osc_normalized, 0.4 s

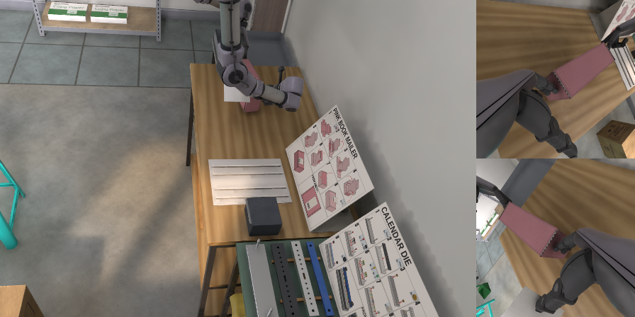R 267 -85 957, -79 44 -43, 61 46 -65, 95, tips 15 -7 123, 25 99 126, 5 106 125, -11 40 66, -27 38 59. L 259 215 960, -75 -46 -46, -64 39 66, 96, tips 15 12 123, 25 -97 126, 5 -106 125, -16 -107 122, -40 -101 104. Base. Camera -370 -1325 2039, 30 61 -73, 94 -30 14

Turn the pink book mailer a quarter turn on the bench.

[-0.200, 0.003, -0.028, -0.025, -0.236, 0.003, -1.00, 0.007, -0.005, 0.000, 0.004, 0.007, -0.004, 0.000, 0.000, 0.000, 0.000, 0.000, 0.000, 0.000, 0.000, 0.000, -0.201, -0.005, -0.030, 0.016, -0.221, -0.016, -1.00, 0.000, 0.000, 0.000, 0.000, 0.000, 0.000, 0.000, 0.000, 0.000, 0.000, 0.000, 0.000, 0.000, 0.000, 0.000, 0.002, -0.001, 0.000]
